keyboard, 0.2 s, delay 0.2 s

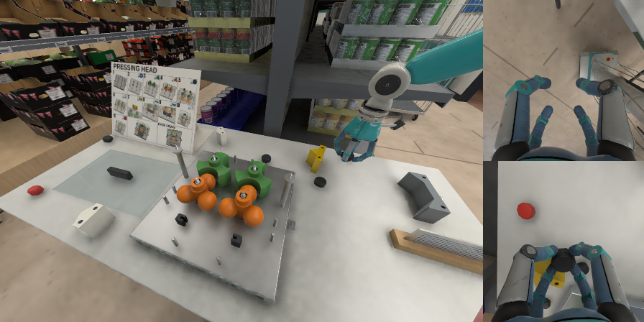R 331 322 385, 0 100 -1, -71 -1 -70, 27, tips 0 -20 122, 20 0 122, 0 21 122, -21 0 123. L -464 209 -84, 0 100 1, 39 -1 92, 54, tips 0 34 123, 33 0 123, 0 -34 123, -33 0 123. Base. Head -25 42. Camera 1223, 0 67 74, 100 0 0

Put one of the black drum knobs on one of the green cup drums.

R> a51 r16 s11 q15 x15
